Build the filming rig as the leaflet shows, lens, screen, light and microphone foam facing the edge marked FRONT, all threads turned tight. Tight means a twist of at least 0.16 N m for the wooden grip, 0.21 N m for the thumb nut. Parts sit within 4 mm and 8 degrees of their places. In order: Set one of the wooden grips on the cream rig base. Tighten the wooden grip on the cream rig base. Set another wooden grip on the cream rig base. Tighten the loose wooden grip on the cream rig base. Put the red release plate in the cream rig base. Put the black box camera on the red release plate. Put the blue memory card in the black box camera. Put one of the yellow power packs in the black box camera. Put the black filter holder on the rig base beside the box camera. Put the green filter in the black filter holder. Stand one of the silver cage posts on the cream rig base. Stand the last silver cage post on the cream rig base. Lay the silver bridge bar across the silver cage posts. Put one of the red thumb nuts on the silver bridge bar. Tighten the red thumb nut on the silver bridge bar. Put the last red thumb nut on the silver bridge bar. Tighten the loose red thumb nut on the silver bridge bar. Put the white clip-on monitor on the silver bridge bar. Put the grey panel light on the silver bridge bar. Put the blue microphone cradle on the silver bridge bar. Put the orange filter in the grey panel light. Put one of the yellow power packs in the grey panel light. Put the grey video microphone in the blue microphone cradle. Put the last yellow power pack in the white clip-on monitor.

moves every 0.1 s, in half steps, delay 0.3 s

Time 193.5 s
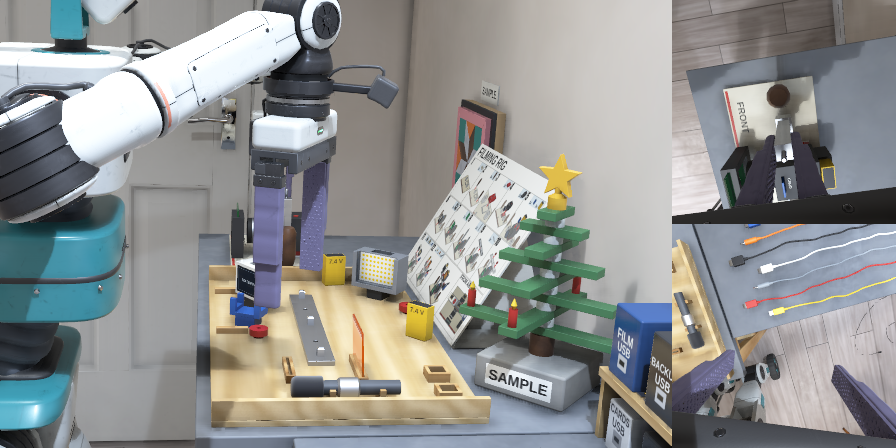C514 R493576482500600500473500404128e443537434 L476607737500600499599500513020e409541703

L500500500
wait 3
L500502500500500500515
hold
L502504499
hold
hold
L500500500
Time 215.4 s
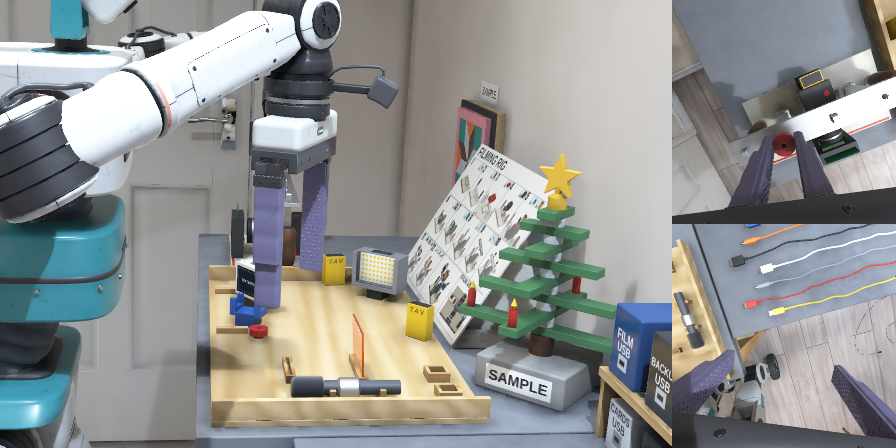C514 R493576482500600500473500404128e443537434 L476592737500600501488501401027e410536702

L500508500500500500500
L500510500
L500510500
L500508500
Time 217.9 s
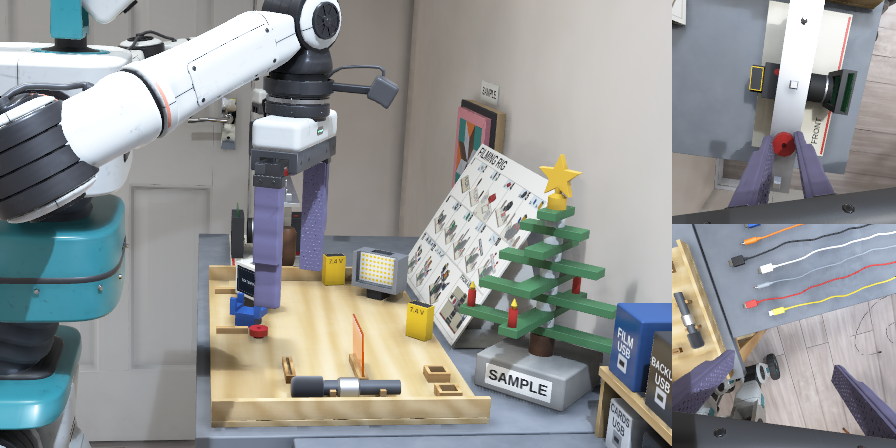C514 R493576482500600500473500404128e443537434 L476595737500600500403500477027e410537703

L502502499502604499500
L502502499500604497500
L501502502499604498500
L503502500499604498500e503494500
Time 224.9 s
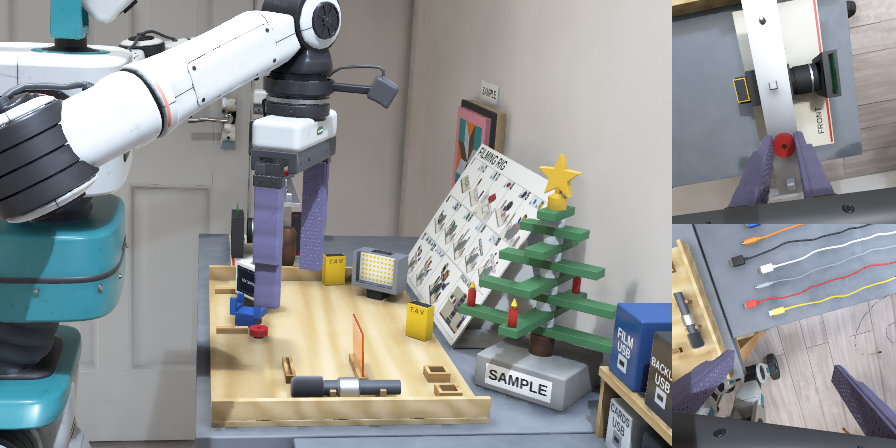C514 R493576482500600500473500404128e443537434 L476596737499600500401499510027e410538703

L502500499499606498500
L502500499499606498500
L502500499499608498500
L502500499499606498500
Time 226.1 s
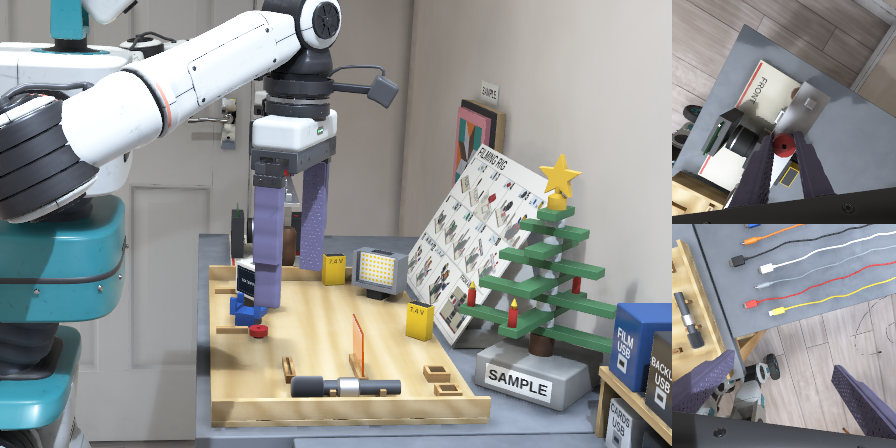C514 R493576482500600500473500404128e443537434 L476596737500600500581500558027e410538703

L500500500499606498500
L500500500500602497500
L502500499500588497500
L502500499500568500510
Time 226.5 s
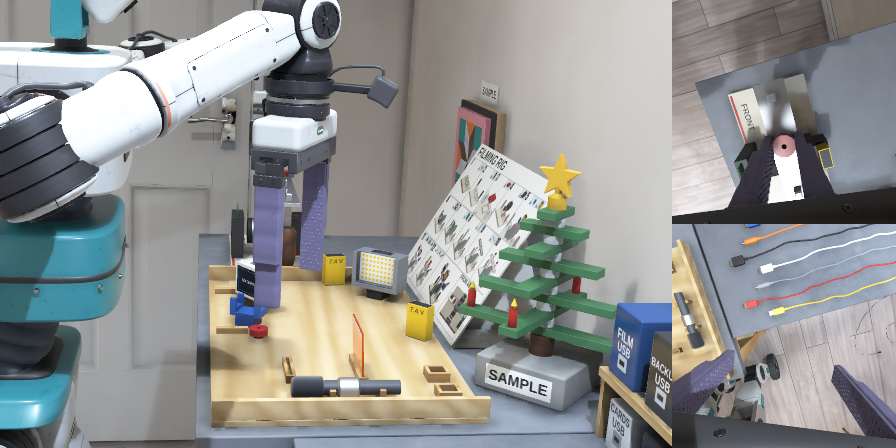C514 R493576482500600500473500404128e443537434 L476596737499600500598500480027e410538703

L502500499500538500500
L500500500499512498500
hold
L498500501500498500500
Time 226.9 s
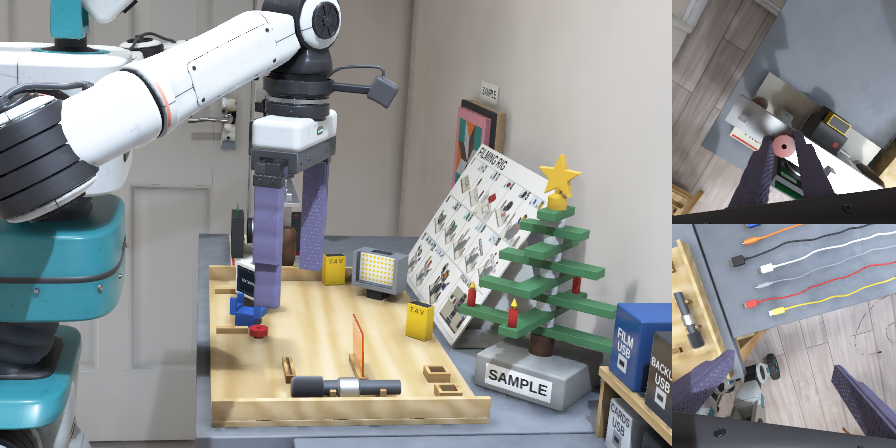C514 R493576482500600500473500404128e443537434 L476596737499600500570501429029e410538703

L500500500500484500500
L500498500500464500500
L500498500500434500500e503492500
L500498500500406500500
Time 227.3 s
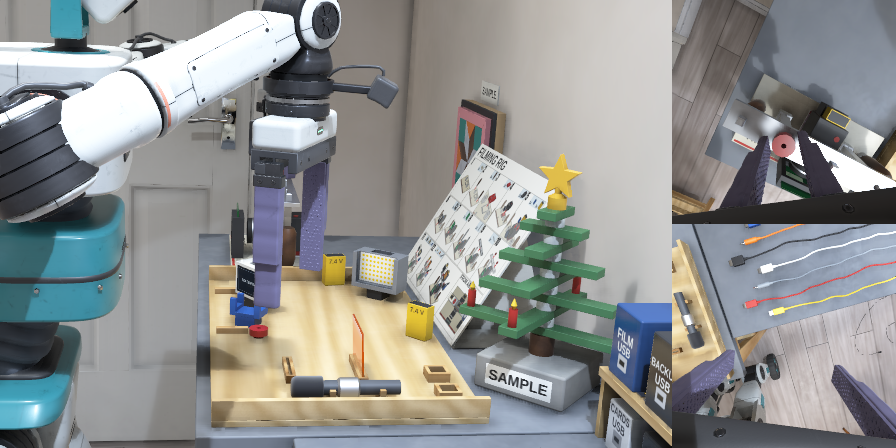C514 R493576482500600500473500404128e443537434 L476596737500600500570500429037e410539703

L500500500500392500500
L500502500500390500500
L500500500500390500500
L500500500500390500500
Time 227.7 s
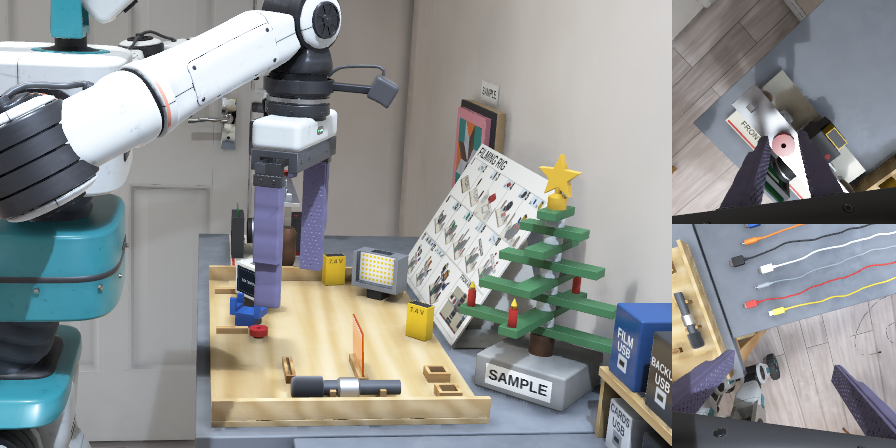C514 R493576482500600500473500404128e443537434 L476596737500600500597500478037e410538703

L500500500500390500500
L500500500500390500500e499492498
L500500500500390500500
L500498500499390498500
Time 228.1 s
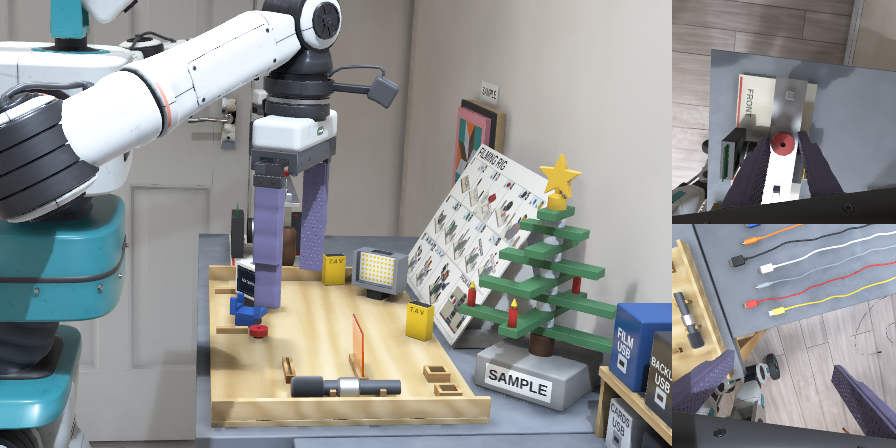C514 R493576482500600500473500404128e443537434 L476596737500600500582500558037e410538703

L500500500499392498500
L500500500500392500500
L500500500498390501500
L500500500500390500500
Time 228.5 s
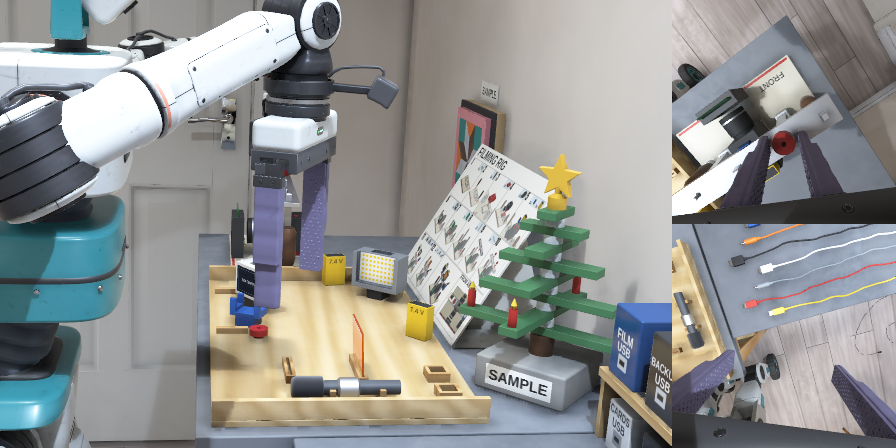C514 R493576482500600500473500404128e443537434 L476596737500600500512500599037e409538703

L500500500500390500500
L500500500500390500500e500494500
L500500500500390500500
L500500500500390500500
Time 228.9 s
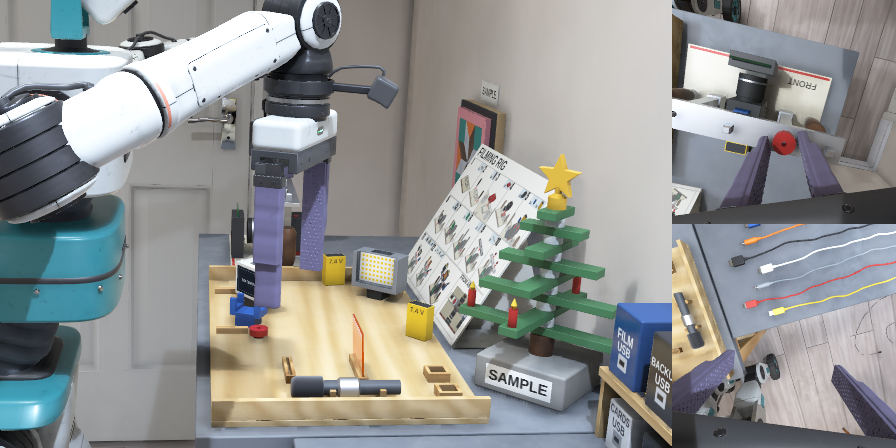C514 R493576482500600500473500404128e443537434 L476596737500600500443500582037e410538703

L500502500498390501500
L500500500498390501500
L500500500500392500500
L500500500501392502500
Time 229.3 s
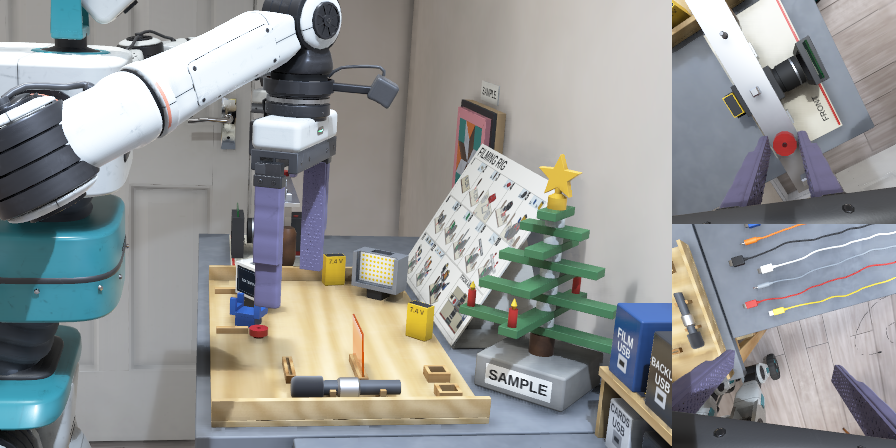C514 R493576482500600500473500404128e443537434 L476596737500600500400500502037e410538703

L500500500498390501500e504492499
L500500500500392500500
L500500500500400500500
L500500500500416500480
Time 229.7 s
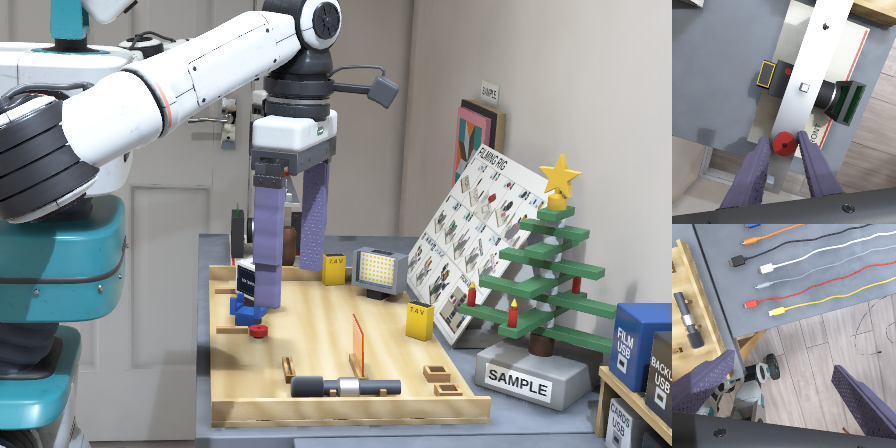C514 R493576482500600500473500404128e443537434 L476596737500600500431500427037e410537703

L500500500500448500500
L500500500500480500500
hold
L500500500
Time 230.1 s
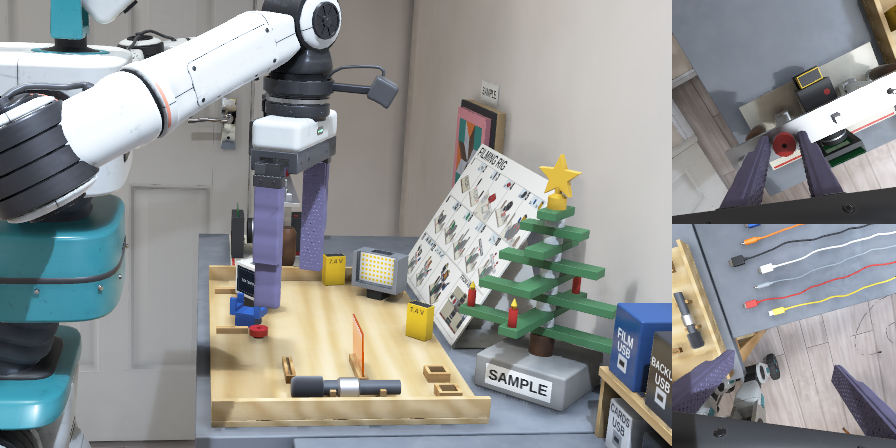C514 R493576482500600500473500404128e443537434 L476596737500600500493500400037e409537703

L500500500500500500500
hold
hold
hold
L500500500500546500500
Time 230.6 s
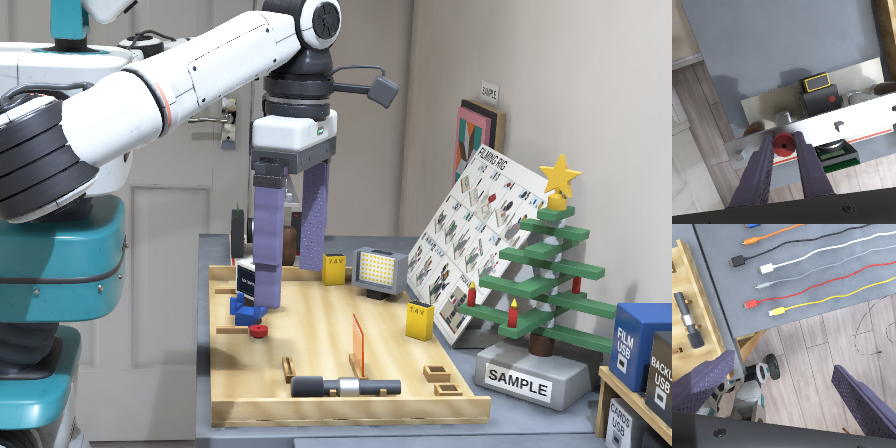C514 R493576482500600500473500404128e443537434 L476596737500600500497500400027e409537703

L500500500500590500500
L500500500500604500500
L500500500500606500500
L500500500500606500500e499494498
L500500500502606499500
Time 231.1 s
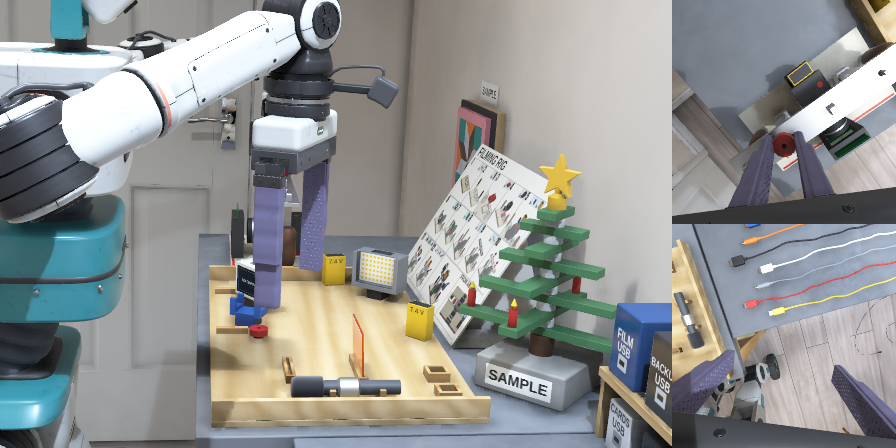C514 R493576482500600500473500404128e443537434 L476596737500600499447500415027e410538703

L500500500502606499500
L501500502500606500500
L501500502500606500500
L500500500500606497500
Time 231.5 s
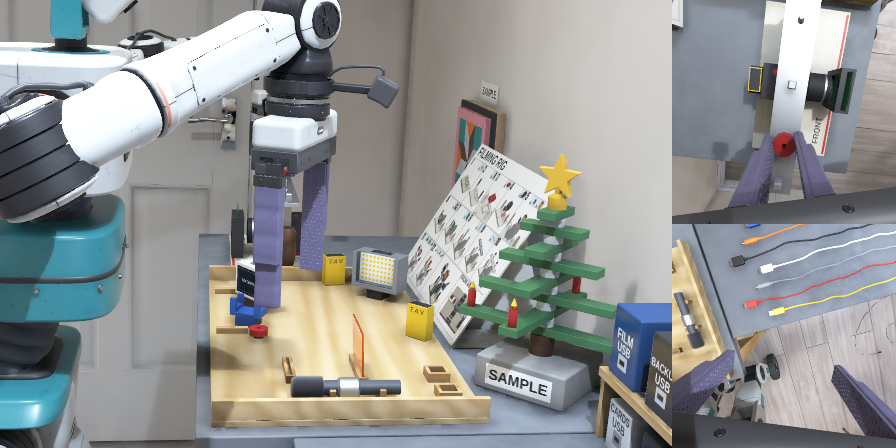C514 R493576482500600500473500404128e443537434 L476596737500600500402500480027e410537703

L500500500500606497500
L503500500500608497500e494496499
L503500500499608498500
L503500500499606498500
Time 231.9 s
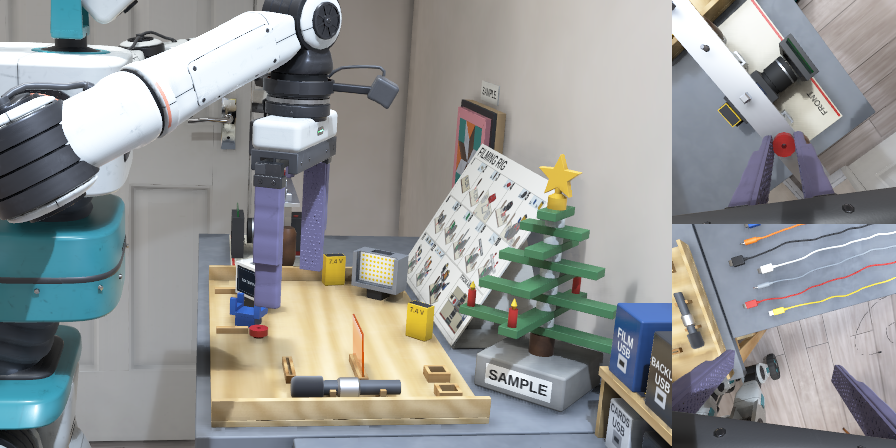C514 R493576482500600500473500404128e443537434 L476596737500600500412500548027e410538703

L502500499499606498500
L502500499499606498500
L502500499499606498500
L502500499499606498500
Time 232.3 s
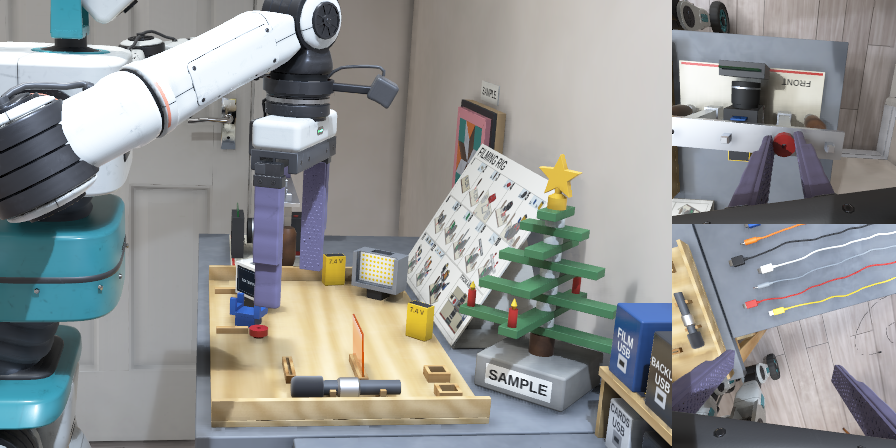C514 R493576482500600500473500404128e443537434 L476596737499600500485500599027e410538703

L502500499499606498500
L502500499499606498500e500496500
L502500499499606498500
L502500499499608498500
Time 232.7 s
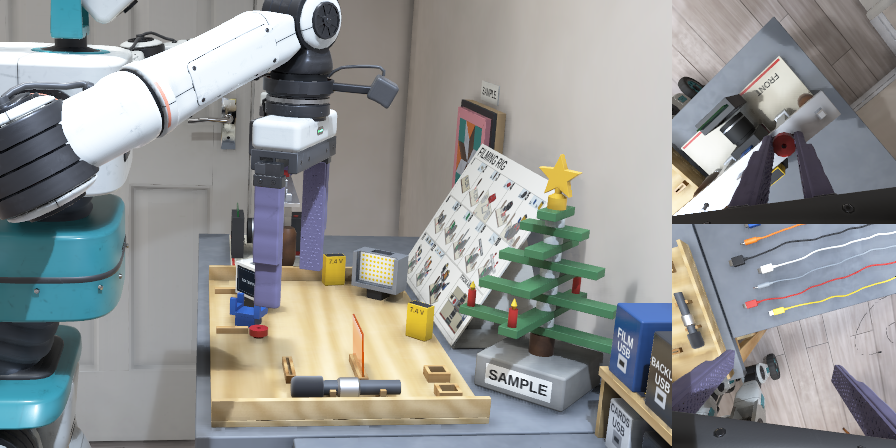C514 R493576482500600500473500404128e443537434 L476596737499600500561500579027e410538703

L500500500499608498500
L500500500499606498500
L500500500499606498500
L502500499500602500500e499494498
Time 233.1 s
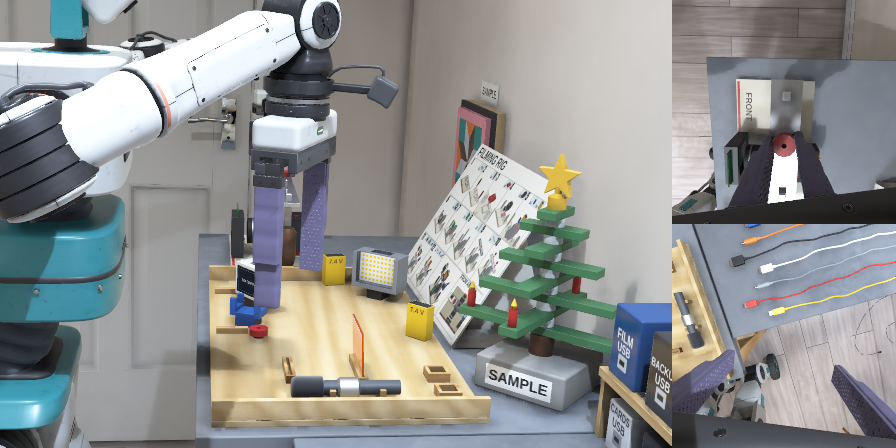C514 R493576482500600500473500404128e443537434 L476596737500600500598500520027e410538703

L502500499502588499500
L502500499499568498510
L500500500499538498500
hold
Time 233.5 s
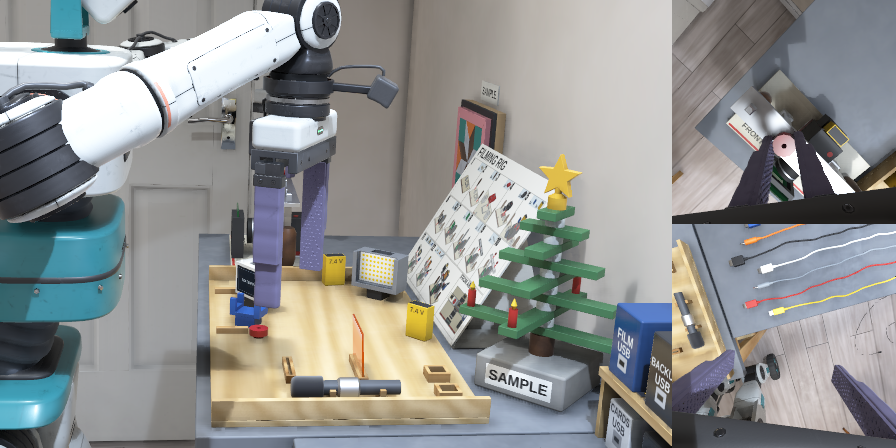C514 R493576482500600500473500404128e443537434 L476596737499600500580501440027e410538703

hold
hold
L500502500500500500500
L500500500500498500500
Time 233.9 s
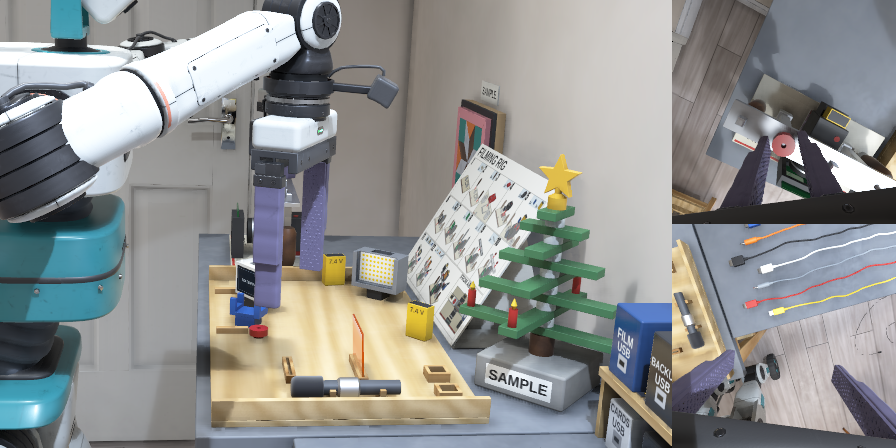C514 R493576482500600500473500404128e443537434 L476596737500600500569500427037e410538703

L500500500500484500500
L500500500500466500500
L498500501500434500500
L500500500500404500500
L500500500500392500500
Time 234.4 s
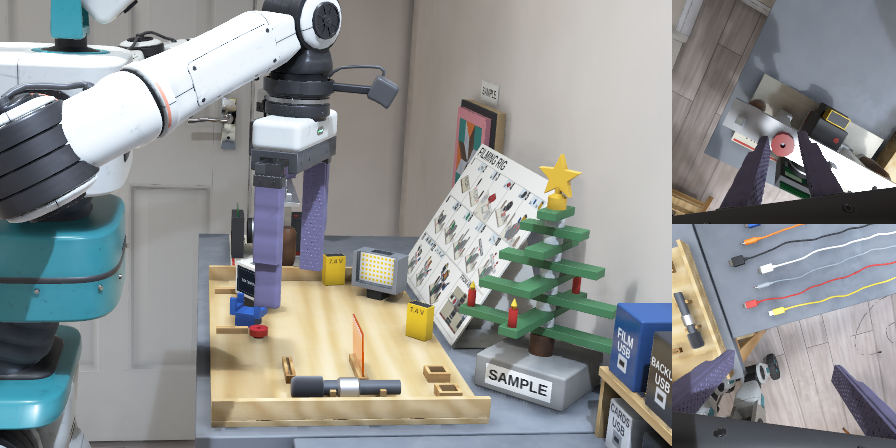C514 R493576482500600500473500404128e443537434 L476596737500600500575500433037e410538703

L500500500500392500500
L500500500500390500500e500496500
L500500500500390500500
L500500500500390500500
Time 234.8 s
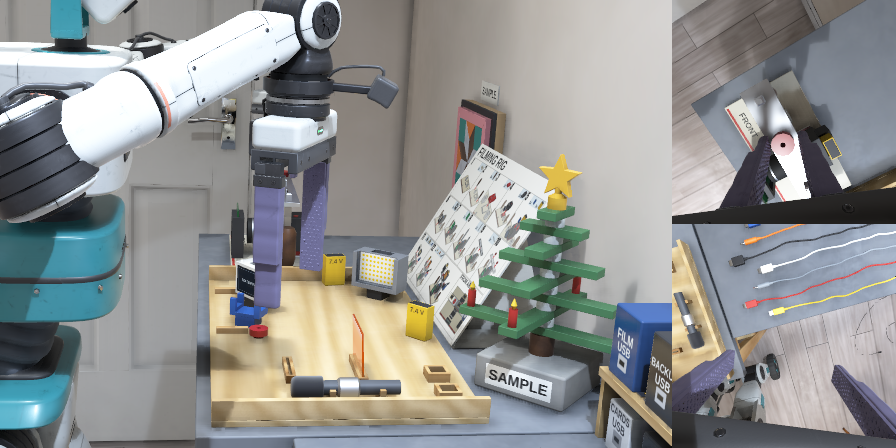C514 R493576482500600500473500404128e443537434 L476596737500600500600500498037e410538703

L500500500500390500500
L500500500500390500500
L500500500500390500500e499492498
L500500500500392500500
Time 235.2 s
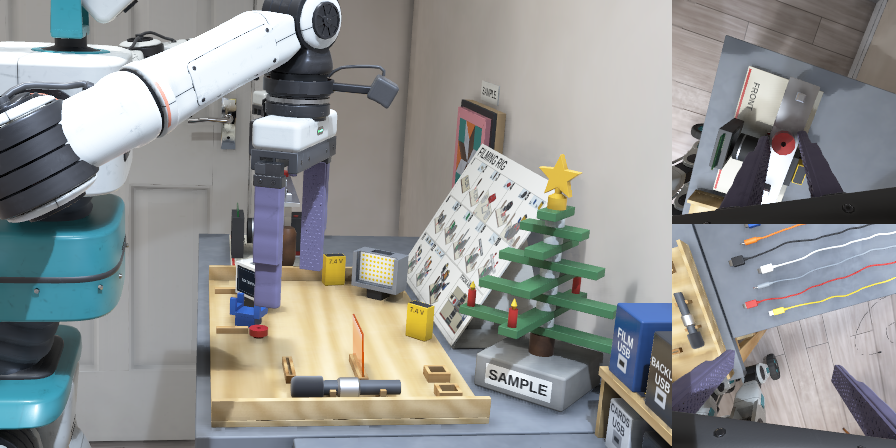C514 R493576482500600500473500404128e443537434 L476596737500600500576500565037e410538703

L500498500499392498500
L498500501500390500500
L500500500500390500500
L502500499500390500500
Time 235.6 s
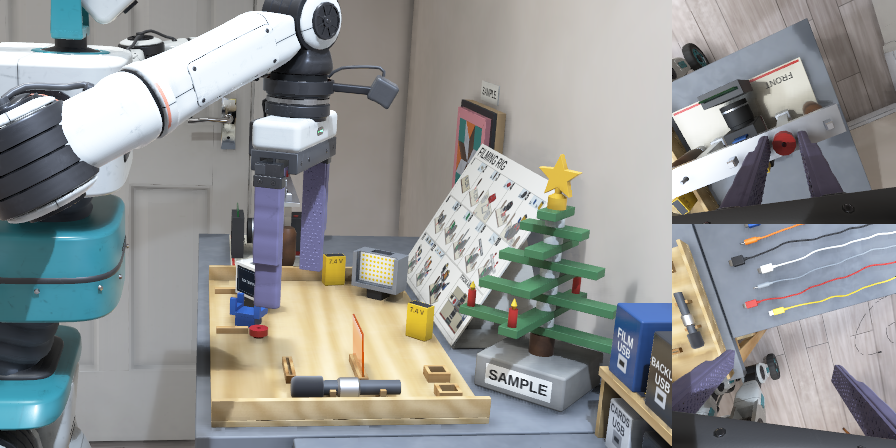C514 R493576482500600500473500404128e443537434 L476596736500600500492500600037e410537703

L500500500500390500500
L500500500500390500500
L500502500500390500500e500494500
L500500500500390500500
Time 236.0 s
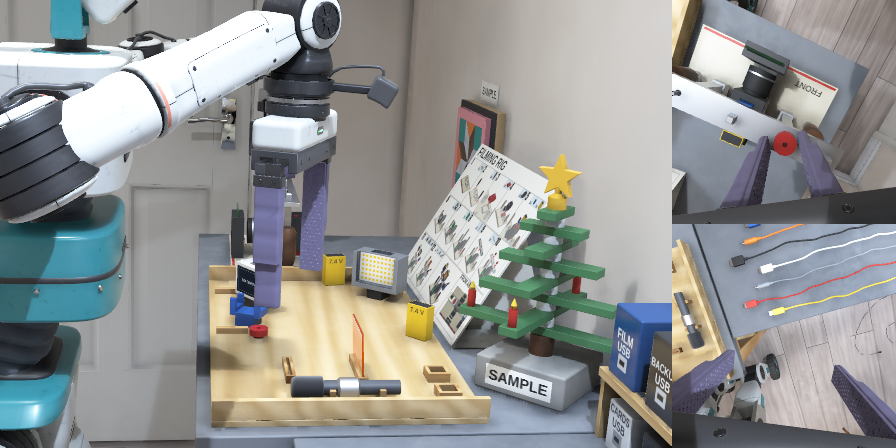C514 R493576482500600500473500404128e443537434 L476596737500600500421500561037e410538703

L500498500500392500500
L498500501498390501500
L500500500498390501500
L502500499500390500500
